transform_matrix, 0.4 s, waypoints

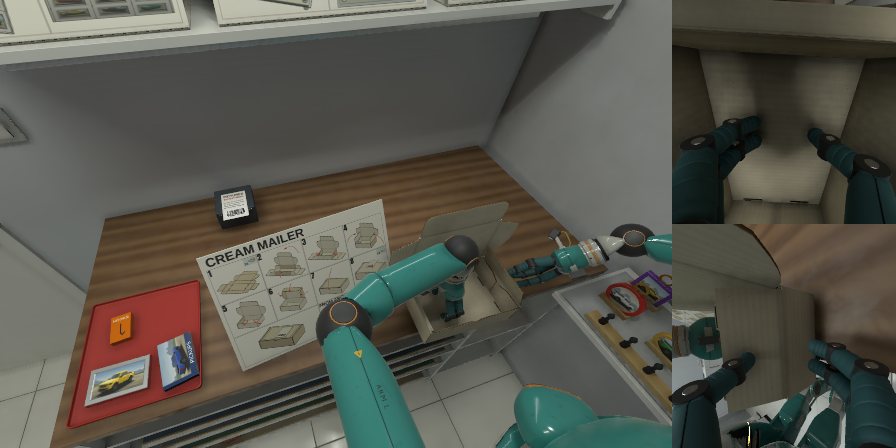R 424 -244 938, 24 71 -66, -2 -68 -74, 57, tips 0 -40 145, 12 34 146, -12 34 146. L 444 -64 860, -2 -11 -99, 100 -3 -1, 51, tips 0 35 145, 12 -33 146, -12 -33 147. Base. Camera 175 320 1605, 62 -20 -76, -29 -96 1
right matrix: 0.971 -0.019 0.238 0.424 -0.188 -0.676 0.713 -0.244 0.147 -0.737 -0.660 0.938; gripper: 0.057; thumb: 0.000 -0.040 0.145; index: 0.012 0.034 0.146; middle: -0.012 0.034 0.146
left matrix: 0.024 1.000 -0.016 0.444 0.994 -0.025 -0.108 -0.064 -0.109 -0.013 -0.994 0.860; gripper: 0.051; thumb: 0.000 0.035 0.145; index: 0.012 -0.033 0.146; middle: -0.012 -0.033 0.147
base: 0.000 0.000 0.000

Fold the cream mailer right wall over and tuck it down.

right matrix: 0.971 -0.017 0.238 0.426 -0.197 -0.621 0.759 -0.224 0.134 -0.784 -0.606 0.920; gripper: 0.050; thumb: 0.000 -0.033 0.145; index: 0.012 0.031 0.146; middle: -0.012 0.031 0.146
left matrix: 0.026 1.000 -0.001 0.444 0.993 -0.025 -0.112 -0.064 -0.112 0.002 -0.994 0.850; gripper: 0.053; index: 0.012 -0.038 0.149
